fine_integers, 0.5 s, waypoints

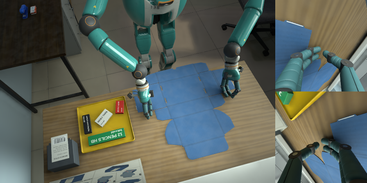R 651 -213 800, 60 1 -80, -77 29 -57, 7, tips 0 -13 146, 12 8 146, -12 12 147. L 644 226 801, 60 -2 -80, 77 32 56, 7, tips 0 13 146, 12 -9 146, -12 -13 147. Base. Camera 1038 -294 1774, -48 5 -88, 22 97 -6
65079,-21254,80035,-15342,20687,-4938,656,0,-1337,14559,1152,812,14565,-1151,1247,14657,64418,22578,80076,15112,20818,4801,700,0,1300,14563,1152,-879,14556,-1152,-1342,14744,0,0,0

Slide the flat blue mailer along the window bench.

58775,-21451,79964,-15397,20753,-4883,1661,0,-1416,14506,1152,2841,14968,-1151,1324,14702,58228,22530,80013,15153,20900,4751,1779,0,1376,14595,1152,-3253,15029,-1151,-1202,14640,2,4,-1
